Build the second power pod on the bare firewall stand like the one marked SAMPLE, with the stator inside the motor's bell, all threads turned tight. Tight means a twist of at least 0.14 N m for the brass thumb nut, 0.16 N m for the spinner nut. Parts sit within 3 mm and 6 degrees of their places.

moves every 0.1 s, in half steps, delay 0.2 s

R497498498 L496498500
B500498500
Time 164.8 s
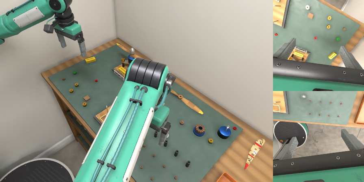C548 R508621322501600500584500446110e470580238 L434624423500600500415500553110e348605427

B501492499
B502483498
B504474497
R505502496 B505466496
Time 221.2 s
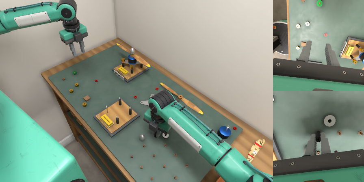C548 R526683355500600500579500439012e578624278 L433640439500600500573500569035e343598418

R501484498e503488504
R499468497e505480504
R498446499
R495430502
R480416510
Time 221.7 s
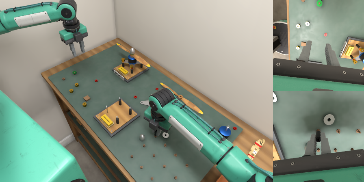C548 R525677355500600500579500439012e578620279 L433640439500600500573500569035e343598418

R460414518
R438426527500502500500
R424442537e470476585
R414460540e462480591
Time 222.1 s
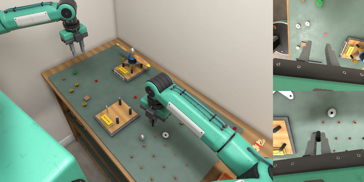C548 R518660359500600500579500438012e577614288 L433640439500600500573500569035e343598418

R409474545
R407486546
R407494546
R406504543
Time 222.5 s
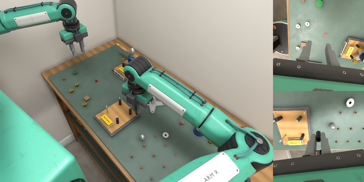C548 R499654368500600500578500438012e567612307 L433640439500600500573500569035e343598418

R407510544
R407516544
R415520541502502501500
R437524529e447508545
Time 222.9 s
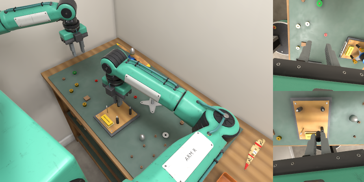C548 R480656378500600499578500438012e553613323 L433640439500600500573500569035e343598418

R461522517
R481512506
hold
hold
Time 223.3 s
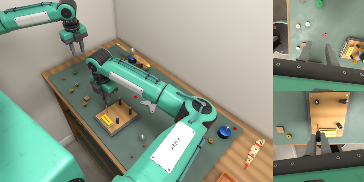C548 R470661383500600500578500437012e545615330 L432640439500600500573500569035e343598418

hold
R502510496
R502520496
R502522496
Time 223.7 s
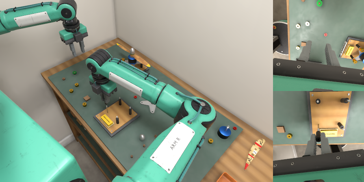C548 R470662383500600500578500437012e545615330 L433640439500600500573500569035e343598418

R499518497
R499516497
R499516497
R501514498
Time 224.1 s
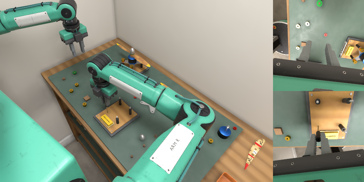C548 R470666383500600500578500437012e545618329 L433640439500600500573500569035e343598418

R502512496
R502506496
hold
hold
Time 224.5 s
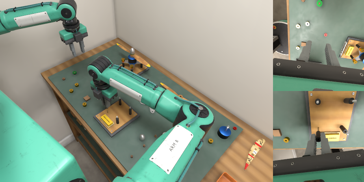C548 R470669383499600500578500437012e545620329 L433640439500600500573500569035e343598418

R501510498
R501524498
R500534496
R500534496
R500530496
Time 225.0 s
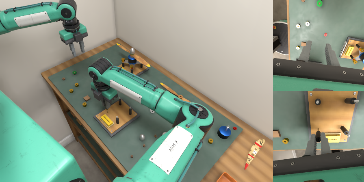C548 R470672383499600500578500437011e545622328 L432640439500600500573500569035e343598418

R501522498
R501514498
R499508497500500500511
hold
